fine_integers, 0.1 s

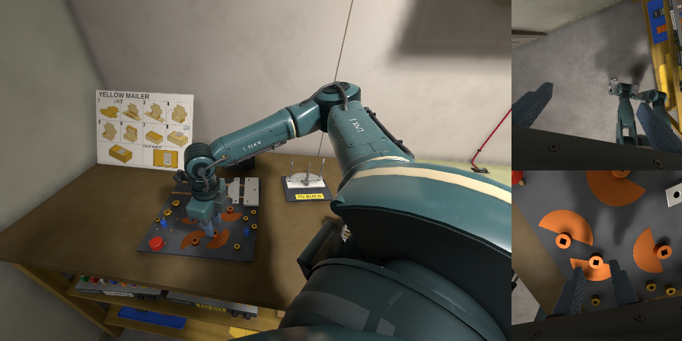R 400 -243 55, 0 0 -100, 42 -91 0, 33. L 402 420 359, 0 0 -100, 0 -100 0, 110. Base. Head -48 37. Camera 87 -65 496, 53 -59 -60, -74 -67 0
40031,-24278,5547,30647,6792,-59,3300,40241,42049,35872,-31415,3,2,11000,0,0,0,-8383,6447

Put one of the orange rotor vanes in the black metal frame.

39995,-24236,5349,30644,6799,-48,3300,40238,42051,35864,-31416,3,6,11000,5,5,5,-8379,6447
